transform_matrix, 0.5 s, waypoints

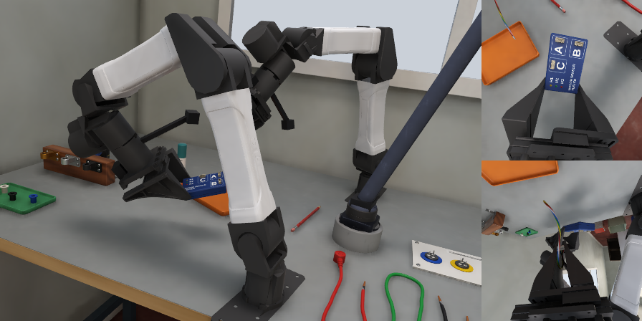R 263 115 189, 29 60 -75, -95 26 -16, 9. L 286 236 107, -37 -48 -79, -60 78 -19, 55. Camera -173 797 409, 49 -81 -31, -83 -55 10
right matrix: -0.102 -0.952 0.287 0.263 -0.758 0.261 0.598 0.115 -0.644 -0.157 -0.749 0.189; gripper: 0.009
left matrix: -0.705 -0.603 -0.374 0.286 -0.408 0.776 -0.481 0.236 0.580 -0.186 -0.793 0.107; gripper: 0.055

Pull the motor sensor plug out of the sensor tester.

right matrix: -0.007 -0.955 0.297 0.281 -0.826 0.172 0.536 0.091 -0.563 -0.241 -0.790 0.167; gripper: 0.006
left matrix: -0.893 -0.207 -0.400 0.280 -0.153 0.975 -0.164 0.311 0.424 -0.085 -0.902 0.081; gripper: 0.045
